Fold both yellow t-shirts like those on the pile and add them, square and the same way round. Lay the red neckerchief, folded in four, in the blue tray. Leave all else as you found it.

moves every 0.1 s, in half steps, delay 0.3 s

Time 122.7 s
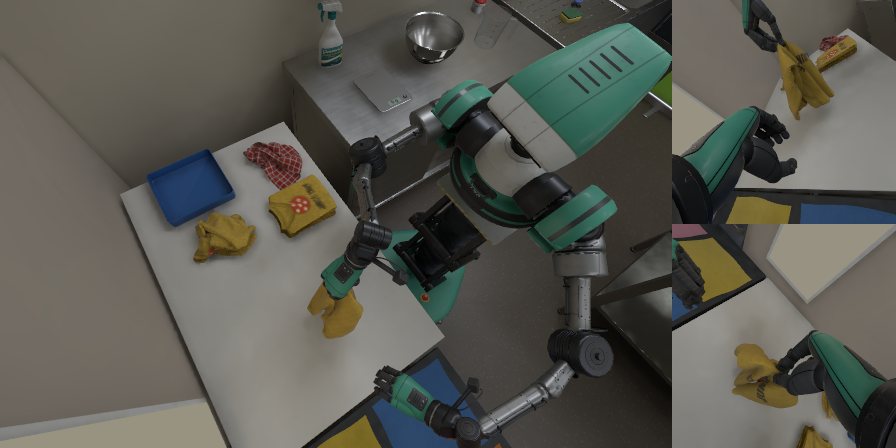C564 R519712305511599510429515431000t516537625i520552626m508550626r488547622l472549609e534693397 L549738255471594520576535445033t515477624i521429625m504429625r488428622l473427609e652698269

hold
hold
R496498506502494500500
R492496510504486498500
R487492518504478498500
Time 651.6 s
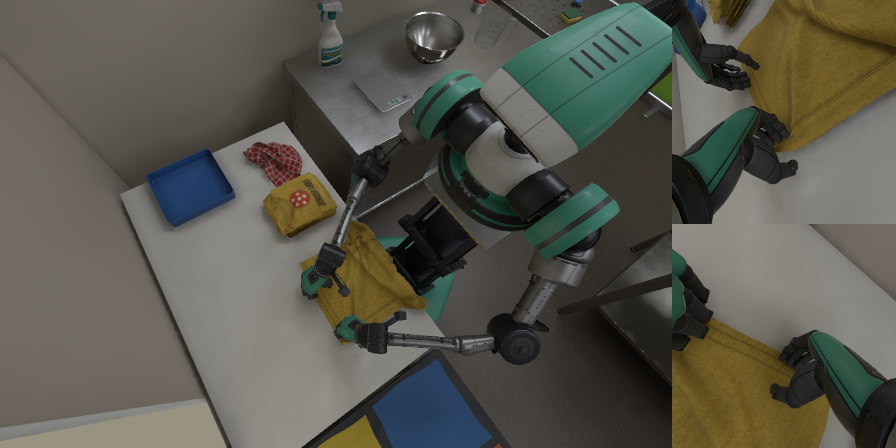C564 R506773321532594508416532457038t515521624i522574625m504573625r488573622l472575609e540723409 L529770284507594467557469424038t515480624i521427625m504427626r488426622l472424609e620709277

R500464500498494500500i499497500m500498499 L500482500502500500500
R500474502498486502500m500496498 L500488500506502502500
R498482506496476504500 L500494498508502504500
R496486508496470506500 L500498496510500506500
R492488512496468506500 L498498496512500506500
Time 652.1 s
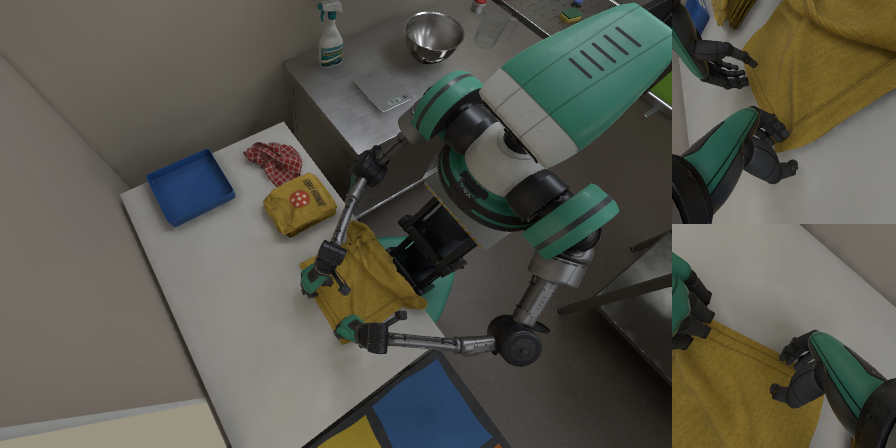C564 R506767321532594508416532456040t515521624i521574625m504577627r488573622l472575609e539722409 L529767284507594468558470424038t515480624i521427625m504427626r488426622l472424609e620708277

R493488516494468506500 L498498496512500506500
R491488522494468506500 L498496498512502506500
R489490524494468506500 L500498498512502506500
R487492526494468506500 L498498496512500506500
R487494528494468506500 L498498494512500506500
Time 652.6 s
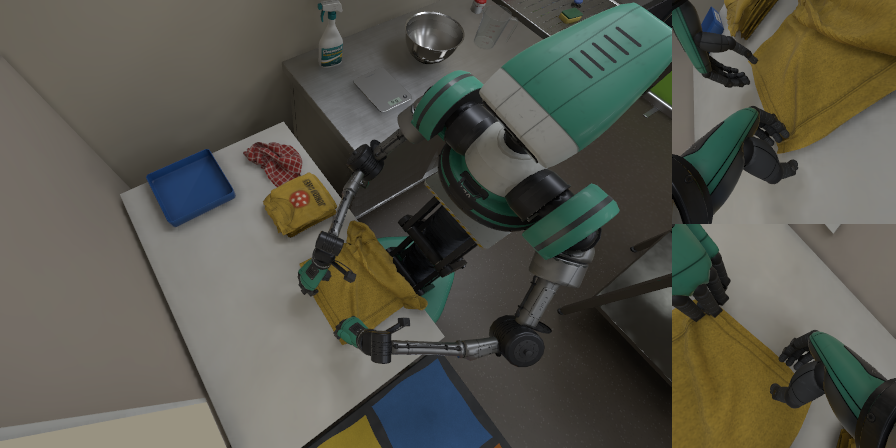C564 R504763324524596512431525432038t515521624i521573626m504574625r488573622l472575609e536721417 L528766283502598478558481421038t515480624i521427625m504427626r488426622l472424609e622709276

R485494529494466506500 L498498496512502506500
R485494529494466506500 L498500496512502506500
R485494529496468506500 L498500498512500506500
R487496528496468506500 L498500498512500506500
R489498524494468506500 L500500496512500506500
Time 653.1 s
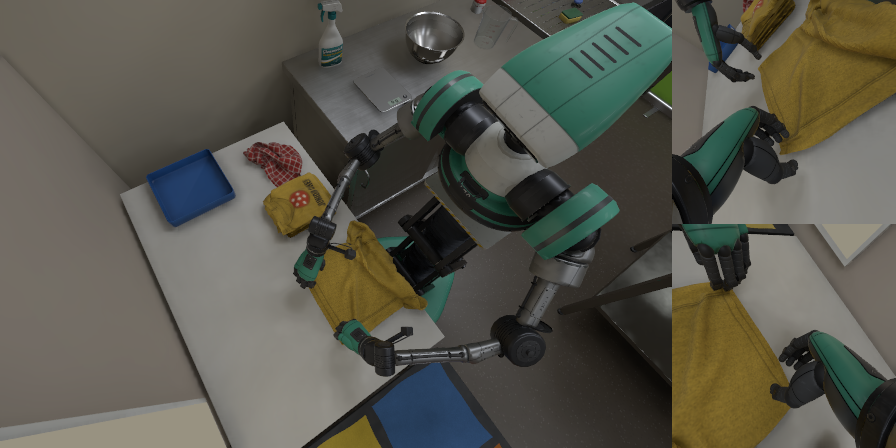C564 R499762331514598512453517413038t515521624i521573626m504574625r488573622l472575609e533719427 L528765283496599489557493418038t515480624i521427625m504427626r488426622l472424609e623710277

R491498524494468506500 L500500498510502504500
R491500522494468504500 L500500498508502504500
R491500522494468502500
R489502522492468502500
R489504522492468502500
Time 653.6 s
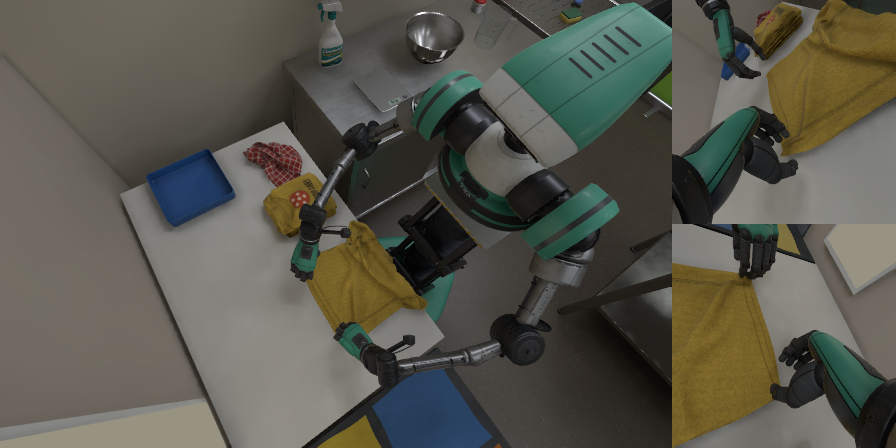C564 R496761338504599509480510403038t515521624i521573626m504574625r488573622l472575609e532716434 L527765283492600499557504418038t515480624i521427625m504427626r488426622l472424609e623711277

R491508522492468502500
R491508520492468502500 L500502500
R491508520492468502500
R491510518492466502500 L500504500
R495512516492466502500
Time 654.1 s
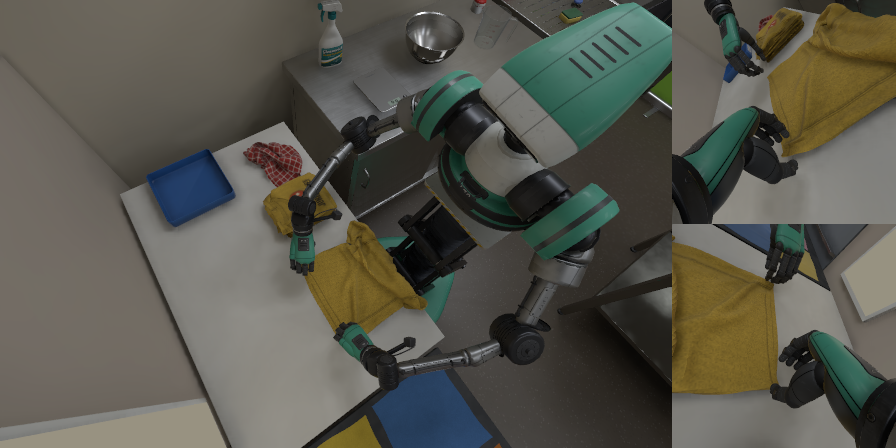C564 R493762343500600503506503400038t515521624i521573626m504574625r488573622l472575609e531715437 L527766283491600501557506418038t515480624i521427625m504427626r488426622l472424609e623711277

R496514512494468500500 L502504500
R496516508494472500500 L502504500
R498520504496480502500 L500508500
R500524502498490502500 L500510502
R502530500500496500500 L500514502
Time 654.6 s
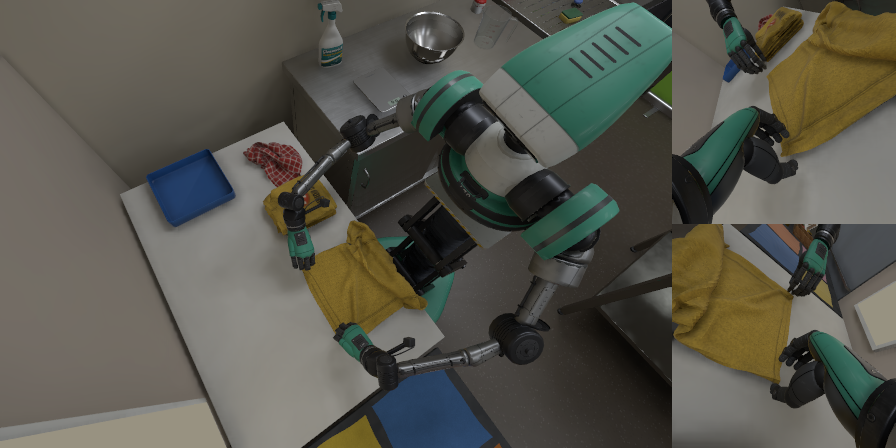C564 R491765347499600495538496408038t515521624i521573626m504574625r488573622l472575609e530714436 L527767282491600500556506418038t515480624i521427625m504427626r488426622l472424609e623711278

R502530500 L500514500
R500524500 L500512500
R500514502 L500506500
R500506500
R500500500 L502500500
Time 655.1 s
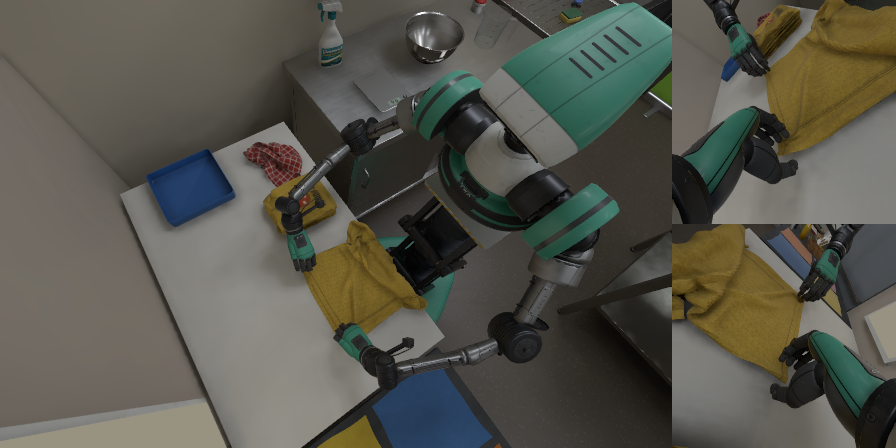C564 R491772348499600493545494411038t515521624i521573626m504574625r488573622l472575609e531715434 L527770283491600501556506418038t515480624i521427625m504427626r488426622l472424609e623712279

hold
hold
hold
R500500500 L500500500
R500504500 L500504500
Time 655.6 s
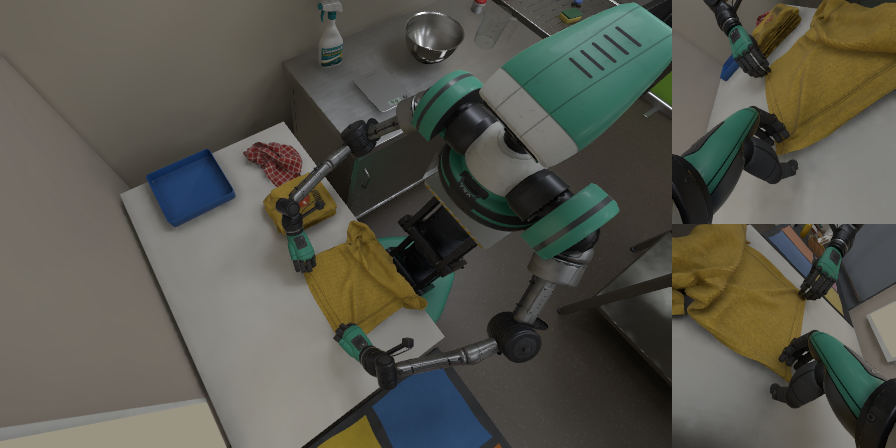C564 R491774348499600493545495411038t515521624i521573626m504574625r488573622l472575609e531715434 L527770283491600501557506418038t515480624i521427625m504427626r488426622l472424609e623712279

R500506500 L500506500
R500506500 L500506500
R500504500 L498506500
R500504500 L498506500
R500504500 L500504500
R500506500t500500501 L500504500
L500506500
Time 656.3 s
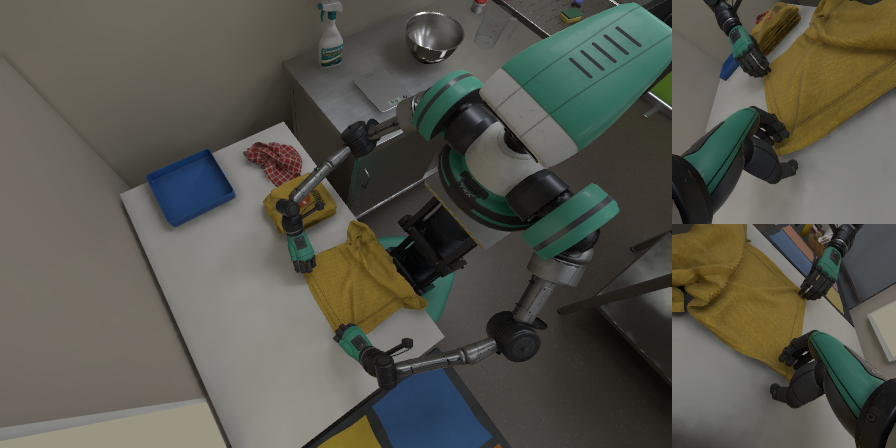C564 R491775348499600493545495411038t515521624i521573626m504574625r488573622l472575609e531716434 L527772282491600501557506418038t515480624i521427625m504427626r488426622l472424609e622713279

R500504500 L500508500
hold
hold
Rt500504500i500497500m500497500r500496500l500497500 Lt500498500i500502500m500503499r500503500l500503500
R500506498t500506500i500495500m500495500r500494500l500495500 L498506502t500496500i500504500m500506499r500505500l500506500
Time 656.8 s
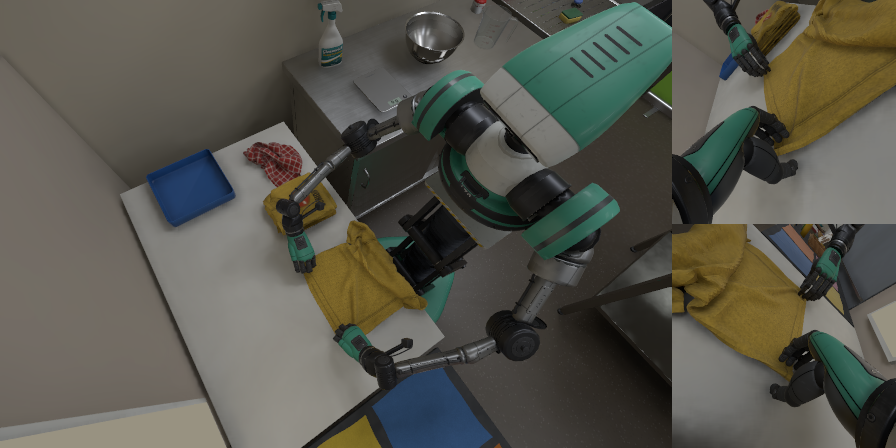C564 R491775348498600493545495411038t515520625i521573626m504574625r488573622l472575609e531716433 L527772282491600500557505418038t515479624i521427625m504427626r488426622l472424609e622713280

R502504496t500506500i500494500r500494500l500495500 L498506504i500504500m500505500r500505500
R504504494t500507499i500494500m500495500r500494500l500495500 L496504506i500504500m500504500r500505500l500505500
R502504494t500507499i500494500m500495500r500494500l500495500 L496504506t500496500i500504500m500504500r500505500l500505500
R502504496i500494500m500495500r500494500l500495500 L496504506t500496500i500504500m500505500r500505500l500505500
R502502496t500504500i500494500m500495500r500494500l500495500 L496504506t500495500i500505500m500504500r500505500l500505500
R502502496t500503500i500494500m500495500r500494500l500495500 L496504506t500495500i500505500m500504500r500505500l501505500
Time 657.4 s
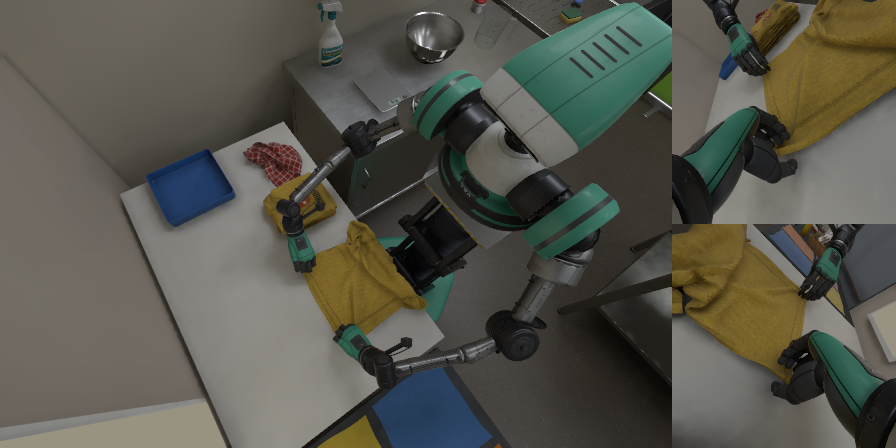C564 R491775347498600494545495411027t515525625i521567626m504568625r488566622l472569609e531716433 L527772283491600500557505418031t515478624i521431625m504433625r488432622l472431609e622713280

R502502496t500503500i500493499m500495500r500494500l500495500 L496504506t500495500i500505500m500505500r500505500l501505500
R502502496t500504500i500493499m500495500r500494499l500495500 L498504506t501495500i500505500r500506500l500505500
R502504496t500504500i500494500m500495500r500494499l500495500 L498504506t501494500i500505500m500505500r500506500l500504500
R502502496t500504500i500495500m500495500r500495500l500495500 L498504506t501494500i500505500m500505500r500506500l500505500
R502504496t500505500i500494499m500495500r500495500l500495500 L498504504t500494500i500506500m500505500r500506500l500505500
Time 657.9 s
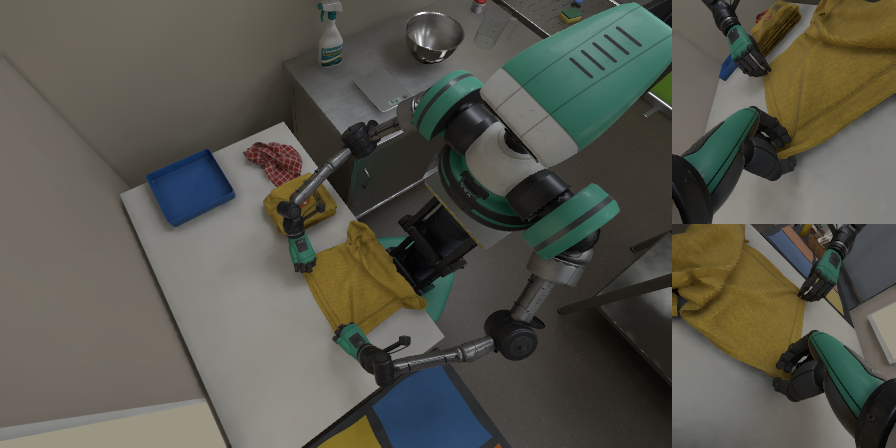C564 R492775345499600493545494411011t515532624i521556625m504559625r488555622l472560609e531716432 L525772284491600500557505418018t514473624i521439625m504441625r488441622l473440609e621713280

R502504496t500505500i500494499m500495500l500495500 L498504504t500494500i500506500m500505500r500506500l500505500
R502504496t500506500m500495500l500495500 L498506504t500494500i500506500m500505500r500505500l500505500
Rt500507500m500495500l501496500 Lt500494500i500507499m500505500l500504500
Rt500509497i500495498m500498498 Lt500492499m500505499
R500504498t502523491i499488495m500494496 L500506500t500492499m500504499
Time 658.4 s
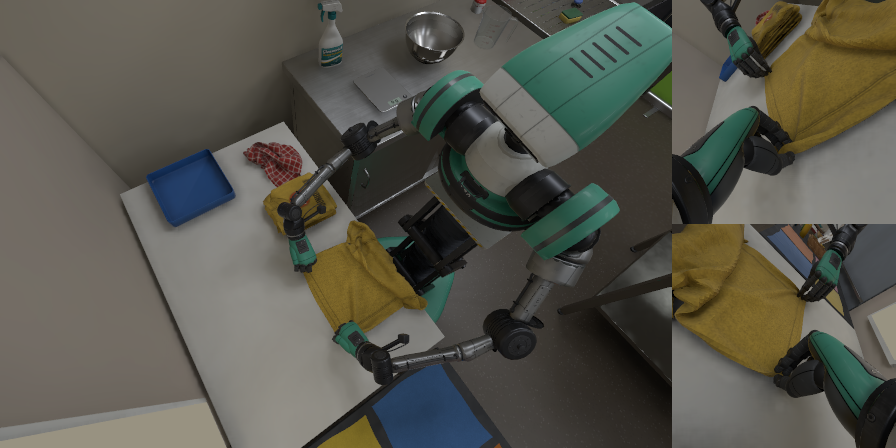C564 R493775344499600493545494411000t515536625i521550626m504551626r488548621l472552609e531716432 L525772286491600500556506418002t515465625i521447626m504448625r487451622l472448609e620713281

Rt504534484i498482492m500491495 Lt502483495i499509497m500505498
Rt505537482i497482491m501491496 L500506500t503471488i498515494m501508496
L500504500t505462481i497520490m501511494
R500504500t506534483
hold
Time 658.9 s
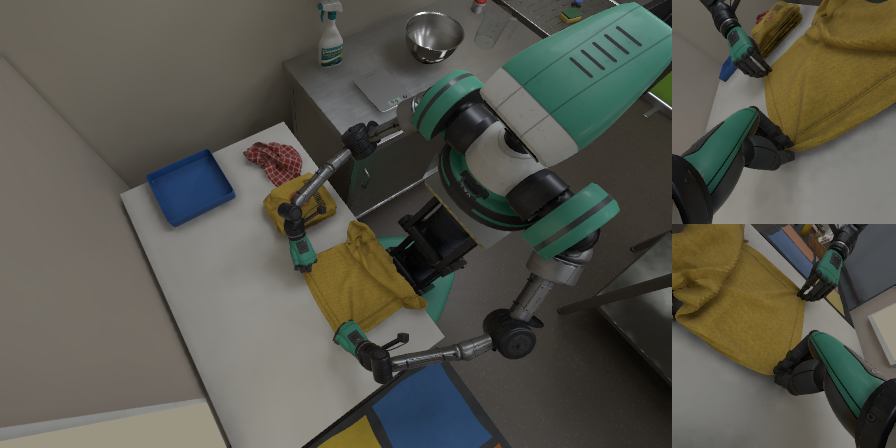C564 R493775344499600493545495411000t514539625i522547625m504548624r488547621l473549609e531716431 L524772286491600500557505418000t515464626i522450626m504450626r487453622l472451609e620713281

Lt505464482
hold
R500504500
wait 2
R500500500 L500500500
R498496500 L498496500
R496490498 L498490498
R496484498 L496484498
R498480498 L496480498
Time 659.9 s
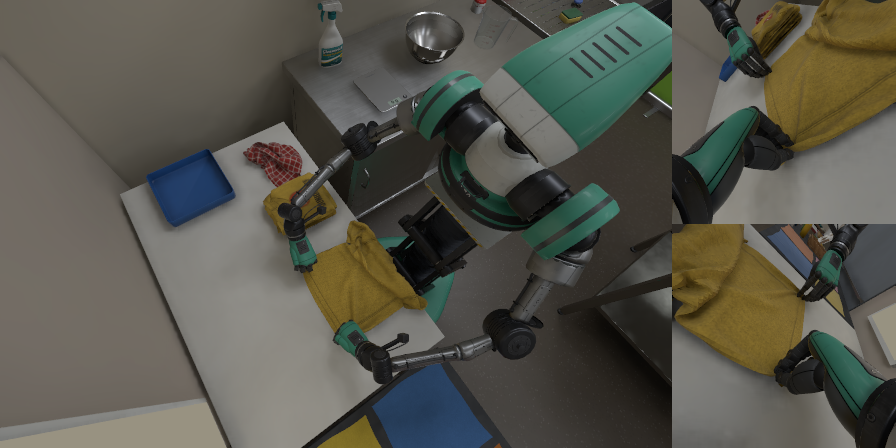C564 R493775344499600493545495411000t514541624i521549625m506549625r488547621l473549609e531716431 L525772286491600500556505418000t514461625i522449626m502452625r487453622l472451609e620713281

R498480498 L496480498
R496482498 L498480496
R496482498 L498482496
R496484498 L496484498
R498486498 L496486498
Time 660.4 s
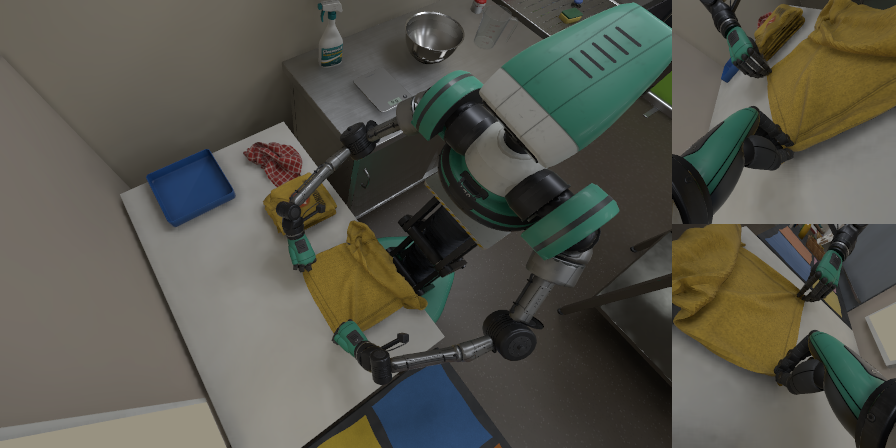C564 R492771343499600493545495411000t514541624i521549625m506549625r488547621l473549609e530715431 L524768285491600500556506418000t514461625i522449626m502452625r487453622l472451609e620712280

R498488498 L498488500
R498492498 L500492500
R500496500
hold
hold
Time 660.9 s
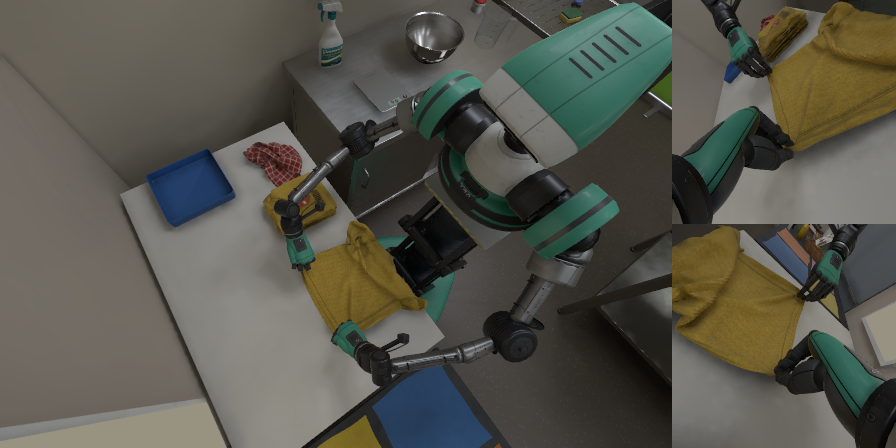C564 R491767343499600493545495411000t514541624i521549625m506549625r488547621l473549609e529714431 L523764285491600500556506418000t514461625i522449626m502452625r487453622l472451609e620711279

L500498500
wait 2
L500500500
R498494498498500500500 L500496500
R496484496498498500500 L500486498502498502500
R494474494496496500500 L502474496
R492464492494494498500 L504464496504498504500
R492456492492494498500 L504458498506500506500
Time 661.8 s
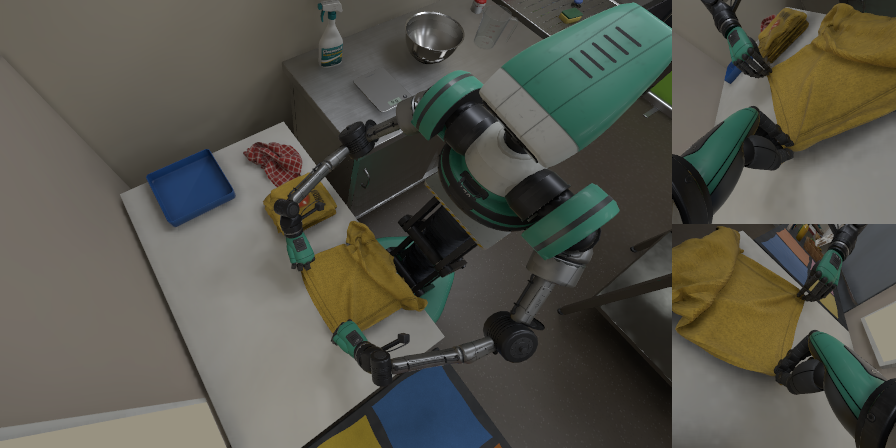C564 R491766343499600493545494411000t514541624i521549625m506549625r488547621l473549609e529714431 L523763285491600501557506418000t514461625i522449626m502452625r487453622l472451609e620711279

R492452492492494498500 L506456496506500506500
R494454496492494498500 L506456496506498504500
R498454496492494498500 L506454496504498504500
R502456498494496498500 L506456498504500504500
R502454498494498498500 L506454500504500506500
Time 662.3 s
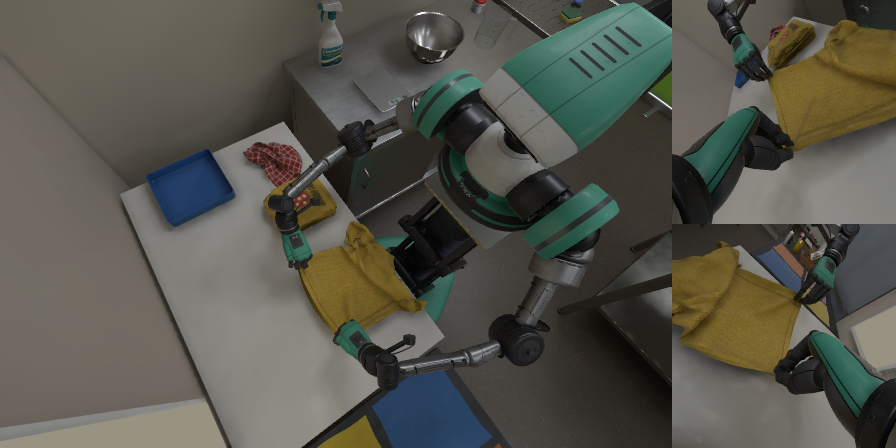C564 R489756340500599486549488414000t514541624i521549625m506549625r488547621l473549609e527711430 L524753284486599505557512419000t514461625i522449626m502452625r487453622l472451609e623709276

R504452500494500498500 L506454498504500506500
R506452500494500498500 L508454498504500506500
R508454500494500498500 L508454500504500506500
R508454500494500500500 L510454500504498504500
R510454502494500500500 L510454500504498504500
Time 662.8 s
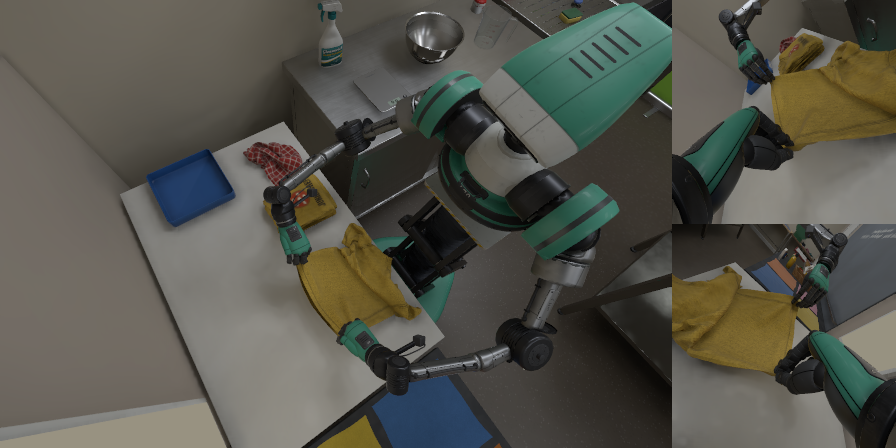C564 R489744340502598480551482416000t514541624i521549625m506549625r488547621l473549609e525710431 L525741283482598508557517420000t514461625i522448626m502452625r487453622l472451609e627708274

R510454504494500498500 L510454502504500506500
R510454504494500498500 L510454502502500506500
R510454502494500498500 L510454502502500504500e512486488
R512454502492500498500 L510454502504500506500
R512456504492502498500 L512456500504500506500
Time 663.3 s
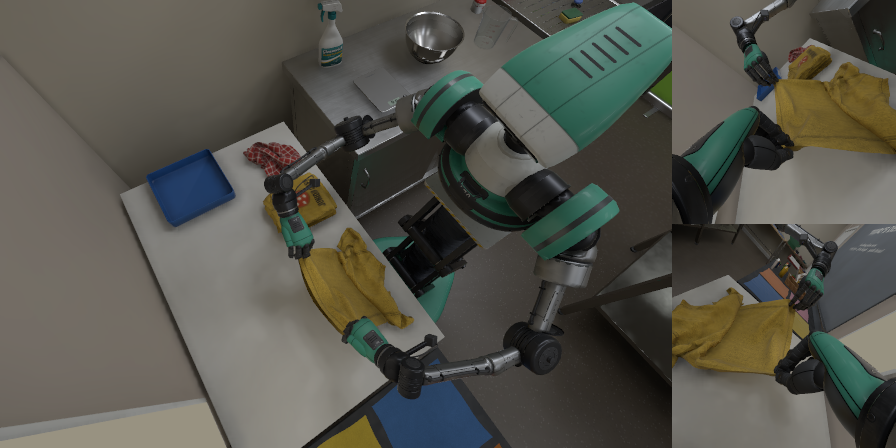C564 R491731340503597475550477417000t514541624i521549625m506549626r488547621l473549609e525708434 L527729283477597511557523421000t514461625i522448626m502452625r487453622l472451609e630706271

R512458504494502498500 L514456502504500506500
R514456506494500498500 L514456504504500506500
R516456505494500498500 L516456505504498506500
R516458505494500500500 L518458505504498504500
R518458507492500498500 L518456505504500506500
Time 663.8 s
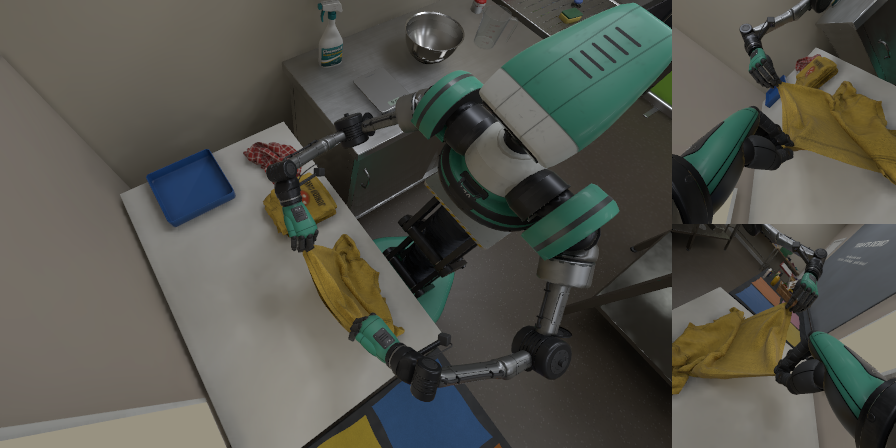C564 R493721340504595469549472418000t514541624i521549625m506549626r488547621l473549609e524707436 L530718284472595513556527422000t514461625i522448626m502452625r487453622l472451609e633704269

R520458507492502498500 L518458505504500506500
R520458507494502498500e499492518 L520458505504500506500
R520458509494500498500 L522458507504500506500
R520458509494500498500 L522458509504498506500
R522458509492500498500 L522458509504498506500
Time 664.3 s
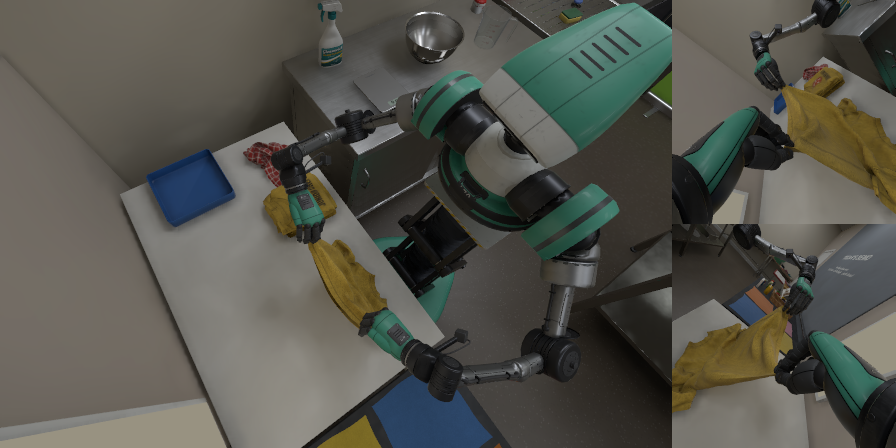C564 R498708342504593463548466419000t514541624i521549625m506549626r488547621l473549609e524706440 L535706285467593517555533423000t514461625i522448626m502452625r487453622l472451609e638702267

R522460509492500500500 L522458509504500504500
R520460511494502500500 L520458509504500504500
R520460511494502498500 L520460509504500506500
R520458511494500498500 L520462509504500506500
R520460511494500498500 L522460509e518486493
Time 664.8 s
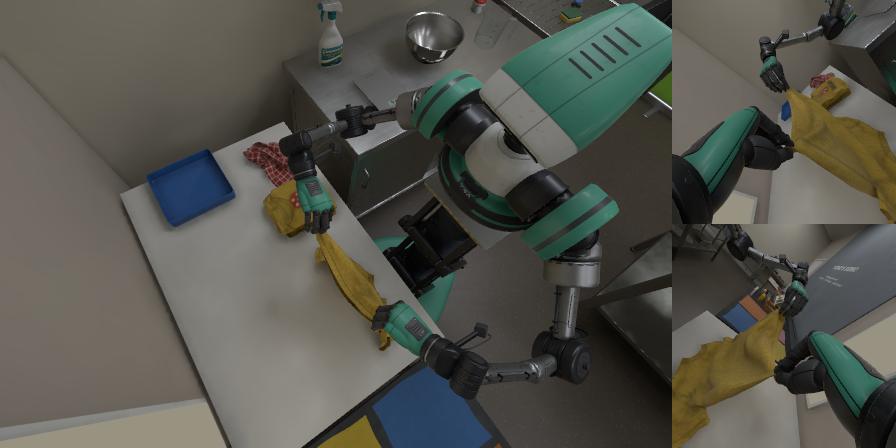C564 R503697344504590457547460421000t514541624i521549625m506549626r488547621l473549609e525705443 L541695288462590519554539425000t514461625i522448626m502452625r487453622l472451609e643700266

R520460511496500498500 L522460511504498504500
R522462511496500498500 L522460511
R522460511494500498500 L522462511504500504500
R522462511 L522460511
R522462513496500498500 L522460511504500504500
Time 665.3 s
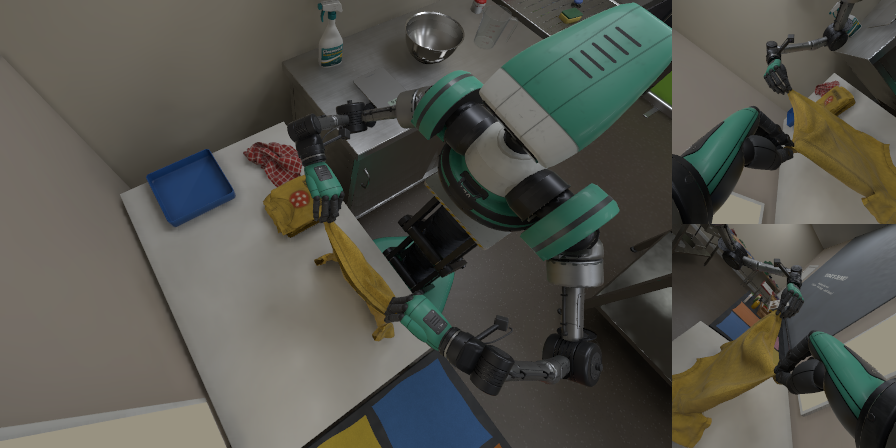C564 R508686347505588453546456423000t514541624i521549625m507550626r488547621l473549609e524703445 L546684291457588522553544427000t514461625i522448626m502452626r487453622l472451609e647697265

R524462513496500498500 L522460511504500504500
R524460513494502498500 L524462513504500504500
R524464513 L524464511502500504500
R520468511496500498500 L522468511502500504500
R516474509496500498500 L518474509
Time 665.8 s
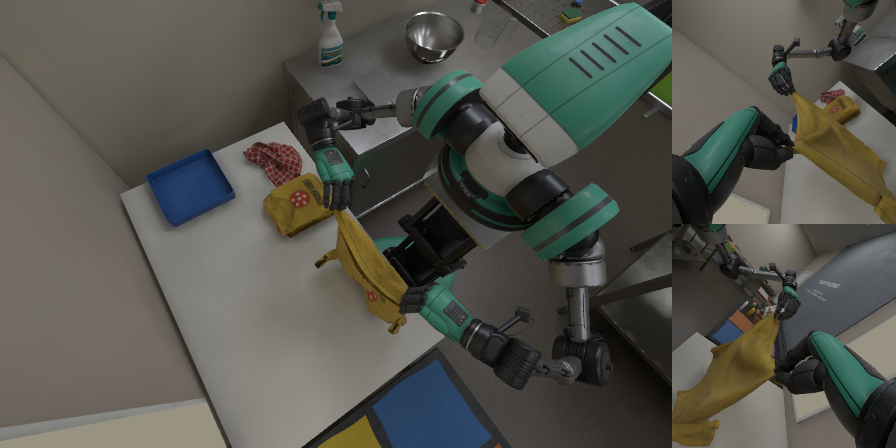C564 R514676351506586449545452425000t514541624i521549625m507550626r488547621l473549609e524701447 L552674294455586524551547428000t514461625i522448626m502452626r487453622l472451609e650695264

R512480508 L512482508502500502500
R508488504 L506488504
hold
hold
hold
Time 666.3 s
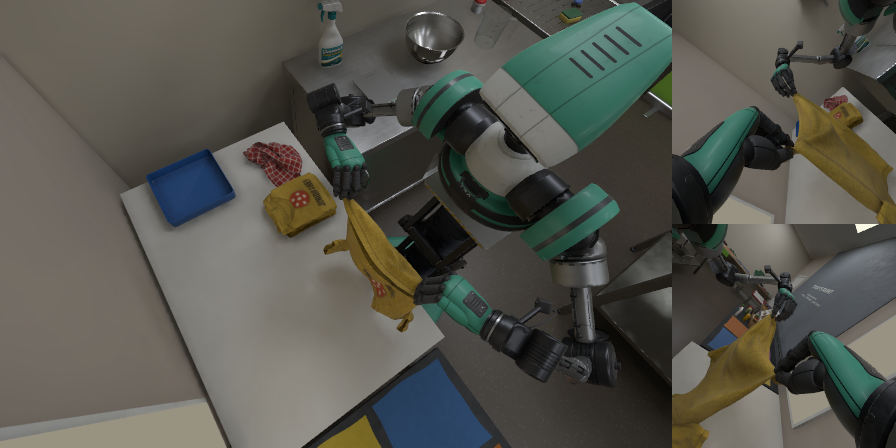C564 R519669353506584446544449426000t514541624i521549625m507550626r488547621l473549609e524700448 L557667296452584525550550429000t514461625i522448626m502452626r487453622l472451609e652694264

hold
R500500502
hold
hold
hold
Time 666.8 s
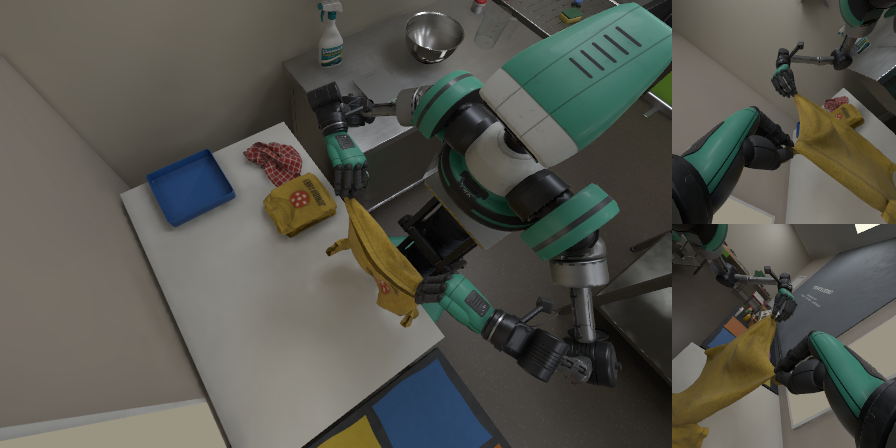C564 R519668353507584446544449426000t514541624i521549625m507550626r488547621l473549609e523700448 L557667296452584525550550429000t514461625i522448626m502452626r487453622l472451609e652694264

hold
hold
hold
hold
hold
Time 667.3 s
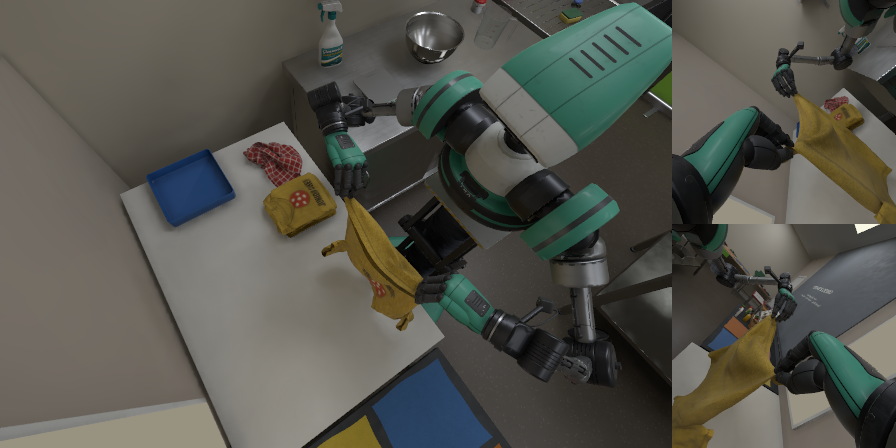C564 R519668353507584446544449426000t514541624i521549625m507550626r488547621l473549609e524700448 L557667296452584525550550429000t514461625i522448626m502452626r487453622l472451609e652694264

hold
hold
hold
hold
hold
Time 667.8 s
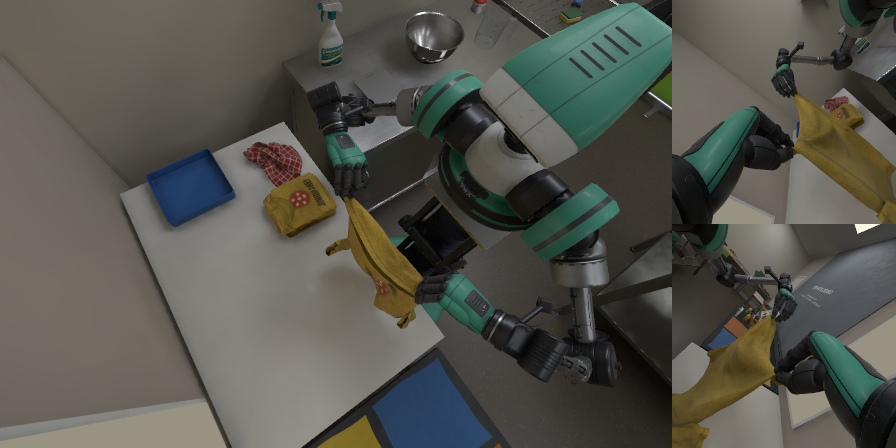C564 R519668353507584446544449426000t514541624i521549625m507550626r488547621l473549609e524700448 L557667296452584525550550429000t514461625i522448626m502452626r487453622l472451609e652694264

hold
hold
hold
hold
hold
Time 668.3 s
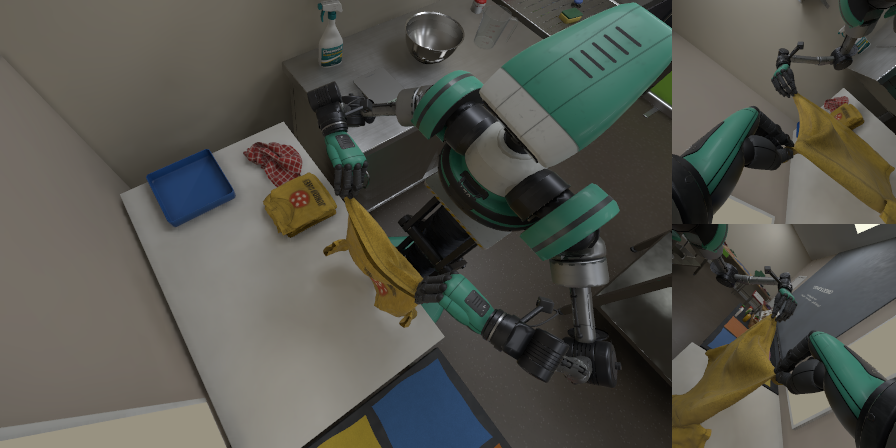C564 R519668353507584446544449426000t514541624i521549625m507550626r488547621l473549609e524700448 L557667296452584525550550429000t514461625i522448626m502452626r487453622l472451609e652694264

hold
hold
hold
hold
hold
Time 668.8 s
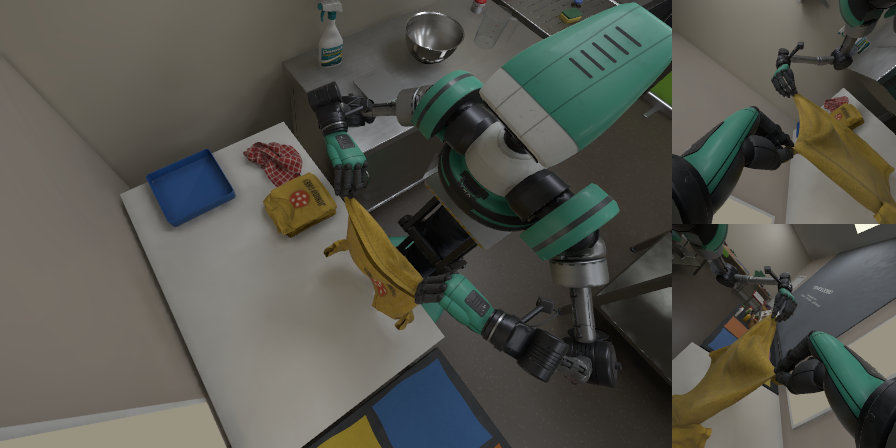C564 R519668353507584446544449426000t514541624i521549625m507550626r488547621l473549609e524700448 L557667296452584525550550429000t514461625i522448626m502452626r487453622l472451609e652694264

hold
hold
hold
hold
hold
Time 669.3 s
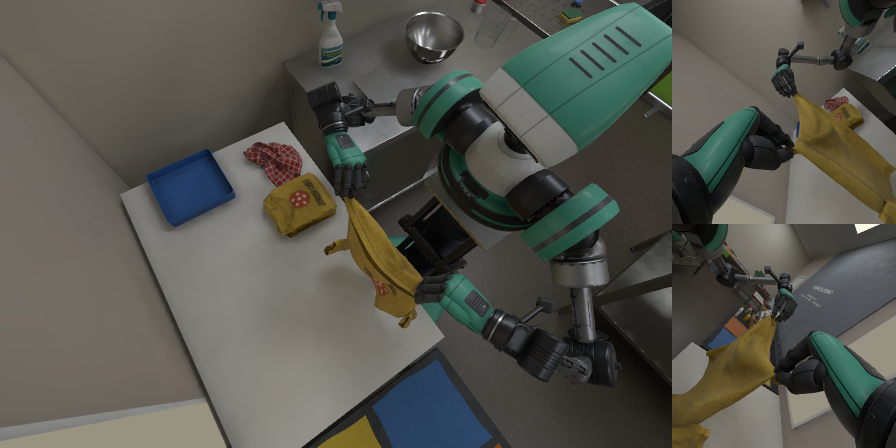C564 R519668353507584446544449426000t514541624i521549625m507550626r488547621l473549609e524700448 L557667296452584525550550429000t514461625i522448626m502452626r487453622l472451609e652694264

hold
hold
hold
hold
hold
